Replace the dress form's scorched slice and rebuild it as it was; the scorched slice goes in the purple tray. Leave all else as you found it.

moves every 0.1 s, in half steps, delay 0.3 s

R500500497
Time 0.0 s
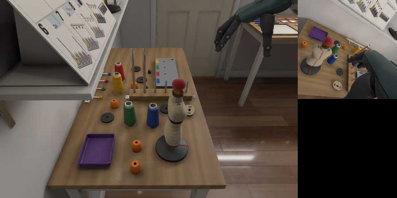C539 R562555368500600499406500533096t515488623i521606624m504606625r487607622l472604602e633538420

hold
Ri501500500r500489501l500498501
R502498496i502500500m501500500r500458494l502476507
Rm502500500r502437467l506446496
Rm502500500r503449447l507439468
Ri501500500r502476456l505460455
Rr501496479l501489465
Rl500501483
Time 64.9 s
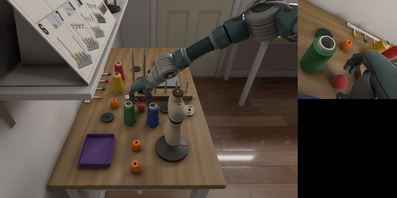C539 R492634409501600499411502546050t515514624i524580625m506579625r490540566l479539559e583542389

hold
R505472494t500502500i500498500m500498500
R508444487500504500500t501504500r500500499
R515416472501514502500t500501500m500499500r499500500
R526406457503524500500
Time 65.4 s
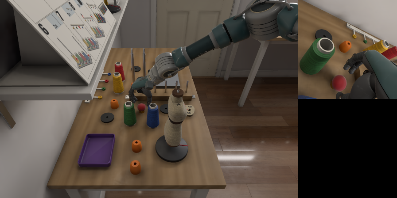C539 R491634409501600499411502546050t515514624i524580625m506579625r490540566l479539559e583541389

R531402446503530500500t500499500
R532404441502532499500
R532406438502534499500e525468504
R534408437502536499500
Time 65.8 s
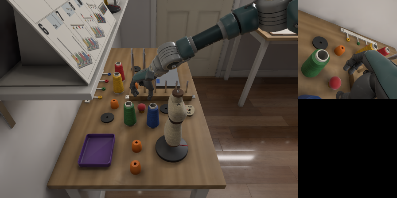C539 R494620405501600500415501553047t515516624i524578625m506578625r490540566l479539560e591535392

R535410436502536499500r501500500
R539412433500538497500
R539414431500540497500
R540416425500542497500
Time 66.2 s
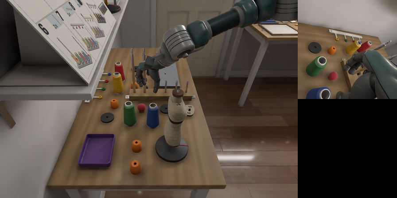C539 R501601393501600501430499571047t515516624i524578625m506578625r490540566l478539560e597529393

R544426420500544497500
R548434415500548497500
R550444411502550496500
R550458411502550496500e442454470
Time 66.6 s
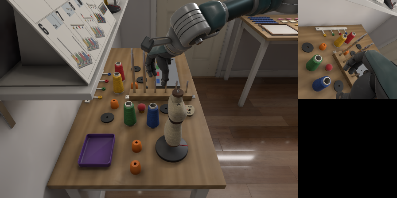C539 R509583380501600502452499588047t515516624i524578625m506578625r490540566l479539560e596524392

R538496432499538496500e454460473
R523526459499524496500e468482483
R512532482e484502494
hold
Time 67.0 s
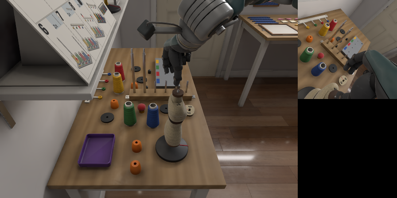C539 R519572363503600503484498599047t515516624i524578625m506578625r490540566l479539560e586517388

hold
hold
hold
hold
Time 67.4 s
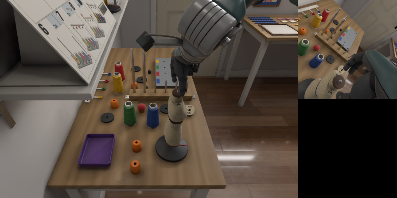C539 R522576358505600502495498600047t515516624i524578625m506578625r490540566l479539560e582515386

R500500497
R499500498
hold
hold
hold
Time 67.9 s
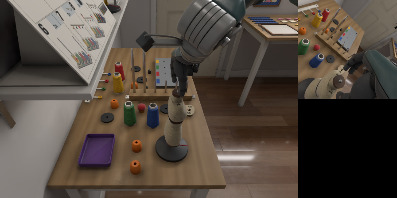C539 R522576358505600502494498600047t515516624i524578625m506578625r490540566l479539560e582515386

R503512498
R503524500
R502530503
R502528503
R503518500
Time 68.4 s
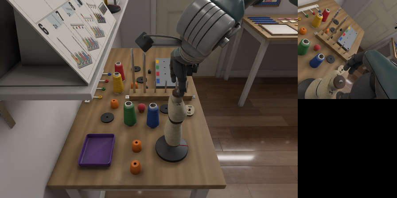C539 R522577358505600502494498600047t515516624i524578625m506578625r490540566l479539560e582515386

hold
hold
R502498496
Rt500503500i500497500m500497500
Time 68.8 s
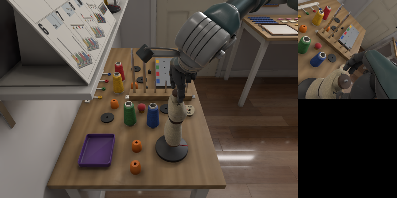C539 R522582359505600502495498600047t515516624i524578625m506578625r490540566l479539560e581517386

Rt500508500i500492500m500491500
Rt500512500i500489500m500488500
Rt500508500m500492500
Rt500504499i500499500m500498499r500500499l500500499
Rt500504499i499500500m500500499r500500497l500500497
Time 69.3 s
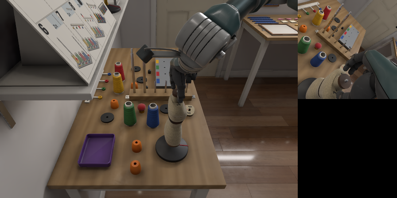C539 R522582359505600502495498600041t515518624i524575625m506575625r490540566l479539560e581517386

Rt500506499i499498500m500498499
Rr500500497
Rr500500497l501501498
Rt501506499m500497500l501501498
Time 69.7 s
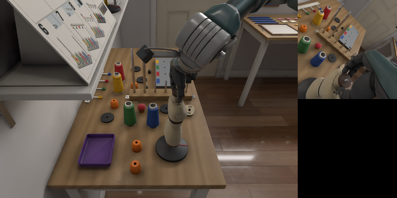C539 R522582359505600502494498600028t515525624i524569625m506568625r491540565l478539558e581517386

Rr499501498l500501498
Ri500498499r499501498l500501498
hold
Rr500501498
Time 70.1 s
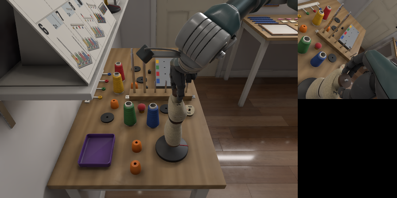C539 R522582359505600502494498600027t515525624i523568626m506567625r491540561l479540555e581517386

hold
hold
R503494498
R503488498
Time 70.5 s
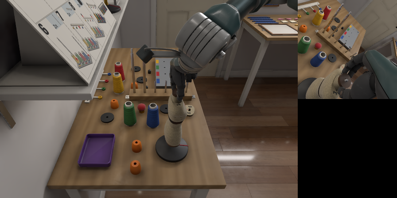C539 R522582359505600502495498600027t515525624i523568625m506566625r490541559l478541554e581517386

R502484499
R502482499
R502482499
R502484499
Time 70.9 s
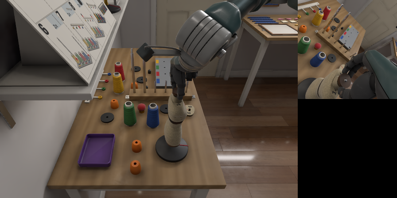C539 R522581359505600502495498600027t515525624i523568625m506566625r490541558l479541553e582517386

R502484499
R502478499500504500500
R503462505500520500500e501478494
R505448514501542502500e496462488
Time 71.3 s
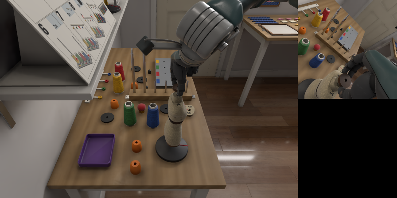C539 R522578359505600502494498600026t515526624i523568625m506566625r490541558l479541553e582516386

R507448527501568502500e491452480
R508458536500586500500e487454478
R510466542500596500500e487454475
R513470542500598500500e489454474
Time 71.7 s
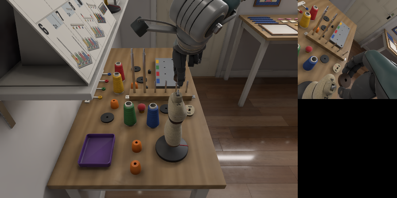C539 R522570362505600501514498599026t515526624i524568625m506566625r490541558l479541553e582512385

R514476541501598502500e490462475
R513484540501598502500e492474481
R513496540500598500500e490490490
R512506541500598500500e496506501
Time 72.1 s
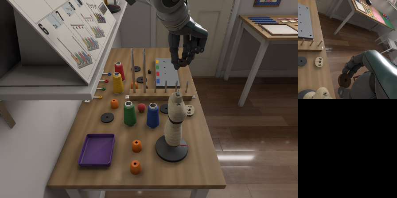C539 R524563370505600497573499569026t515526624i524568625m506566625r490541558l479541553e580502380

R512524541500596500500t499506499m500497499l500500499e500532517
R512544538501594502500e510562535
R513574532500582500500e516586543
R511598526500568500500e517588537
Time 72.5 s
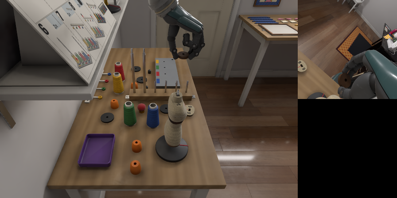C539 R526563379502600495600499506026t515526624i524568625m506566625r490541558l479541553e579499378

R508610519501550502500e511582529
R508610511501536502500
R507610507501524502500
R505610504501518502500e489562505
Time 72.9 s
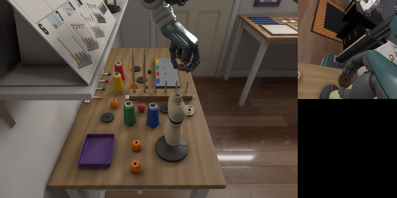C539 R527577385499600494590498458026t514526624i524568625m506567625r490542558l478541553e581513385

R502612503501514502500e484558499
R505612504500510500500
R504610502501506502500
R503610500501506502500e476570487
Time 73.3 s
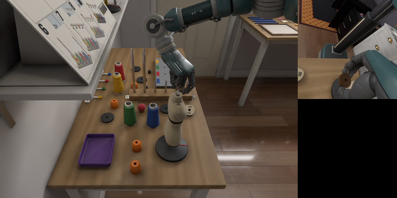C539 R528602387498600495579498438026t514526624i524568625m506567625r490542558l478541553e581526388

R502610499e473576482
R504608499e465572475
R503590498t501506498i500498500m500497498
R503566498
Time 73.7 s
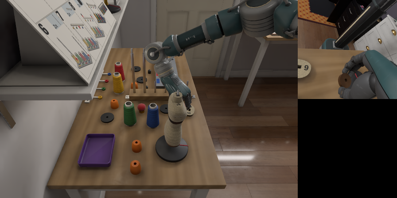C539 R528626388498600495575498434026t514526624i524568625m506567625r490542558l478541553e577538386

R502534496
Rt501505499l501500501
R502498499
hold
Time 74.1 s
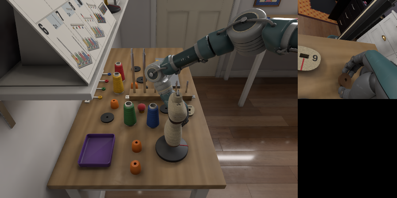C539 R528642388498600495575498434026t515526624i524568625m507567625r490542558l478541553e571550381

hold
hold
R502502496
R502504496
R502506496
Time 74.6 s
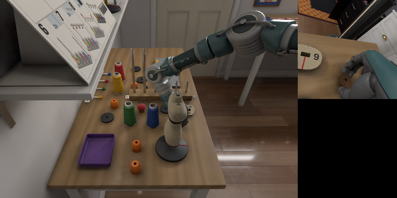C539 R528644388497600495575499434026t515526624i524568625m507567624r490542558l479541553e571551381

R502504499
R503498498
hold
R502498499
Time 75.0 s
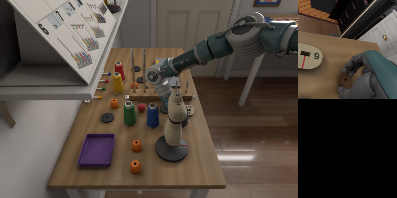C539 R528645388497600495575499434026t515526624i524568625m507567624r490542558l479541553e570552380

hold
hold
hold
hold
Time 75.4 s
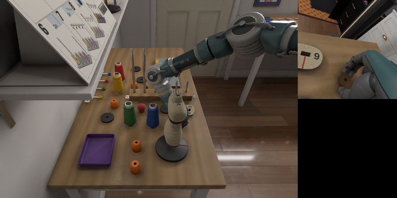C539 R528645388497600495575499434026t515526624i524568625m507567624r490542558l479541553e570552380

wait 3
Rt500503500i500499500m500499500
Rt500499500i500499500m500499500
Ri500501500m500501500
Rt500498500i500502500m500502500
Rt500498500i500503500m500503500
Rt500497500i500504500m500503500
Rt500493500i500509500m500508500r500500502l500499502
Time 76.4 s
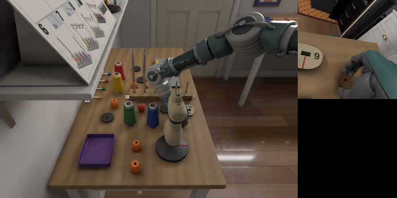C539 R528645388497600495575499434028t515524624i524568625m507567625r490542558l479541553e570552380

Ri500510500m500508500r500499505
Rt500495500i500509500
Ri500504500r500499505l500500502
Ri500499500r500500502l500500502
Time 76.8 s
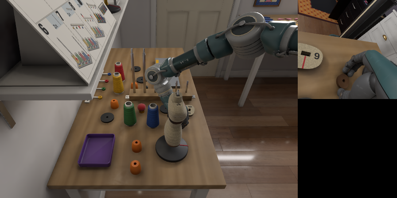C539 R528645388497600495575499434034t515522624i524572625m507570625r490542558l479541553e570552380

Ri500497500r500500502
Rl500500502
Ri500498500r500500501
R500482497
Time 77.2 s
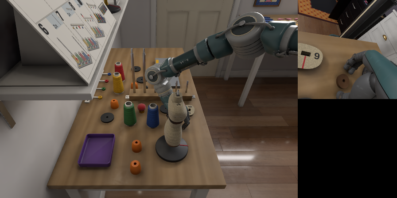C539 R528645388497600495575499434047t515516624i524580625m507578625r490540565l478540557e570552380

R502458496
R502428496l501499501
R502406496
R502390496500498500500
R501386494500496500500
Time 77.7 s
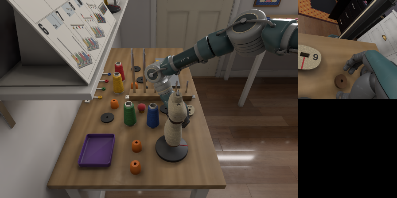C539 R528641388497600495575499434046t515516624i524578625m507578625r490540566l478540558e571549382

R501388494499494498500
R500388493499492498500
R500388493499490498500e512454504
R499386491500486500500
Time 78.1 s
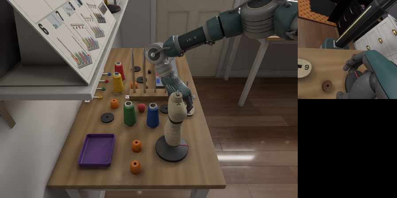C539 R528621388497600495576499435046t515516624i524578625m507578625r490540566l479539559e579538387

R498388487500482500500
R498388484500476500500
R496390481499464498500e487444485
R494390475499450498500e474404467
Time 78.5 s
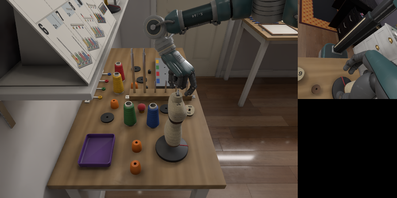C539 R528601388497600495580499440046t515516624i524578625m507578625r490540566l479539559e583528389

R493402469502434499500e469386453
R493426463502418499500e477404453
R493456459502408499500e482440464
R492480457500404497500e488466476
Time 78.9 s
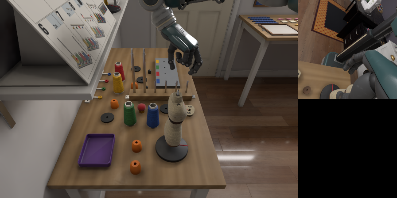C539 R527578385498600494591499458046t515516624i524578625m507578625r490540566l479539559e582516386

R492496457499404498500e495478486
R492506454499404498500
R491514453500402500500
R491520453500402500500
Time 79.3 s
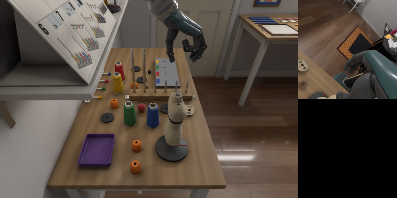C539 R525565376502600495597499523046t515516624i524578625m507578625r490540566l479539559e578501378

R492526454500404500500e511498505
R492532454500406500500
R494532457500414500500e517524520
R495528465500430500500e517530525
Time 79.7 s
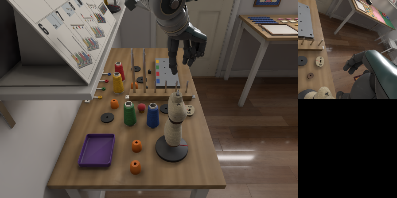C539 R524568368505600498560499580046t515516624i524578625m507578625r490540566l479539559e579498377

R497518478498454501500
R499508488
R501500494500494500500
R502498496500500500500
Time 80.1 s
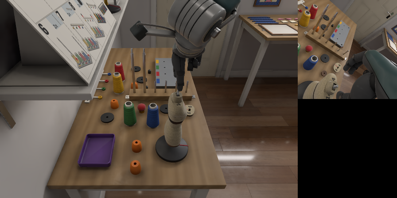C539 R522574360505600501504498600046t515516624i524578625m507578625r490540566l479539559e582501380

hold
R503504498
R503514498e496516505
R502524496e494526509
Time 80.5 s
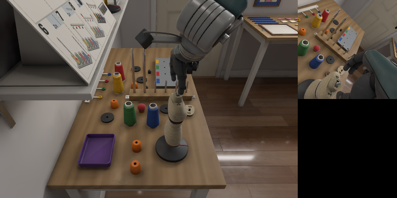C539 R522575359505600501495499600046t515516624i524578625m507578625r490540566l479539559e583502381

R500528497e491528509
R500526497e492524506
R502526496
R505526497
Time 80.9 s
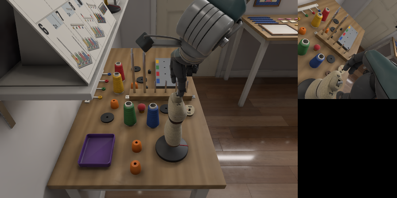C539 R522578359505600501495499600046t515516624i524578625m507578625r490540566l479539559e582504382

R503526498500502500500
R502520496
hold
hold
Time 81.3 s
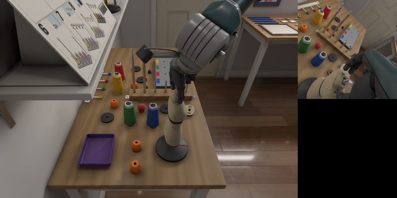C539 R522583359505600501495499600046t515516624i524578625m507578625r490540566l479539559e580508383

R502498499m500500501
hold
Rt500505500i500494500m500495500
Rt500511500i500489500m500490500
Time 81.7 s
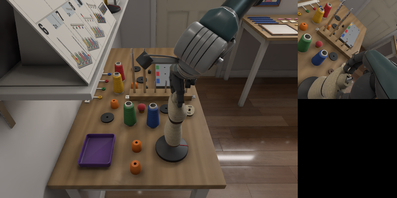C539 R522586359505600501496499600046t515516624i524578625m507578625r490540566l479539559e579509382

Rt500511500i500488500m500488500
Rt500501500i500499500m499500500
Rt501506499i499497499m500498499r500500499l500500499
Rt501507499i499497499m500498499r500500497l500500497
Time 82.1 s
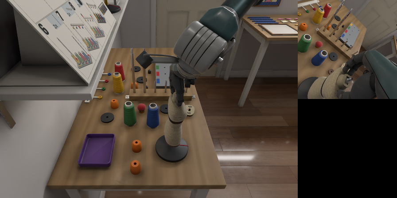C539 R521586359505600501496499600035t515521624i524571626m507571625r490540566l479539559e579509383

hold
Rr500500497
Rt500506499i500497500m500498500r500500497l501501498
Rl501501498
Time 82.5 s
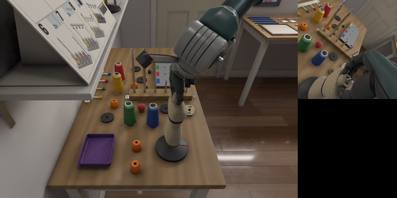C539 R521586359505600501496499600027t515525624i523567625m506567625r490540564l479539557e579509383

Rr500500497l500501498
Rt500507499i500496499m500497499r500501498l500500498
hold
R502498496
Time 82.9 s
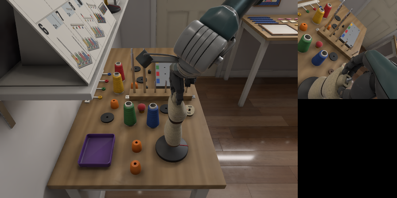C539 R521586359505600501496499600026t515525624i524566625m507567625r490540560l479540554e580509383

R502492496r499501499l500501499
R503484498
R503480498
R502478496
R502480496
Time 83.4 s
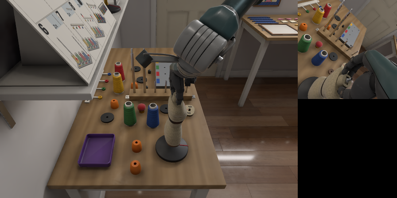C539 R521585359505600501496499600025t515526625i524566625m507567625r490541559l479540553e580509382

R502480496
R502480499
R502478499
R500480497
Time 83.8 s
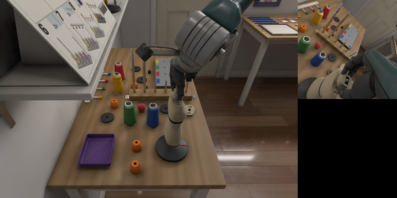C539 R522581359505600501496499600025t515526625i524566625m507567625r490542558l478541553e581507383

R502480496t502507498
R502478496
R507468490500506500500
R517454476500516500500e499476488
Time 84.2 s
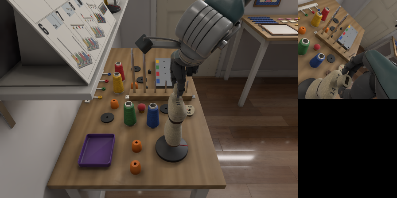C539 R522577359505600501496499600025t515526625i524566625m507567625r490542558l478541553e582506383

R533460453500530500500e486470480
R548486429500544500500e470478475
R553526423500548500500e457494474
R549564434500544500500
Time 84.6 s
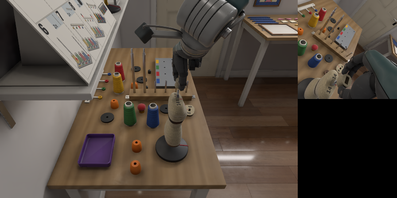C539 R523571357505600501501499600025t516526624i524566625m507566625r490542558l478541553e582503382

R539590451500534500500
R527604466497522500500
R520608476497514500500e456546490
R515608482500510500500
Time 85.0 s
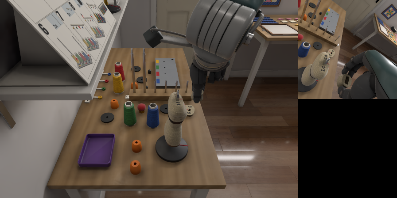C539 R532574344504600500530499595025t516526624i524566625m507566625r490542558l478541553e574501376

R511608488500508500500
R507610490
R507610493498504501500e473582497
R505610494t500506499i499496499e476586497
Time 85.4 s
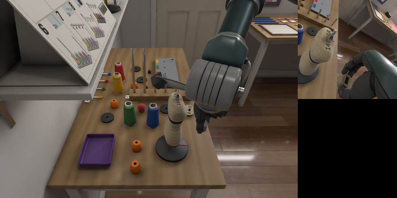C539 R537596338505600499542499591025t516526624i524566625m507566625r490542558l478541553e565510373

R505610497e486596500
R502608496
R505598497e498590497
R503576498e503574498
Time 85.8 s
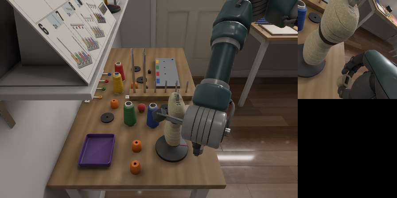C539 R537619337505600498545500589025t516526624i524566625m507566625r490542558l478541553e558526372

R504550499
R502522499
R500504497
hold
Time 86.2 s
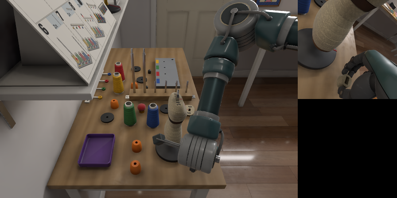C539 R538639337505600498545500589025t516526624i524566625m507566625r490542558l478541553e556543371

hold
R502500499
R502506499
R502510499
R500510497
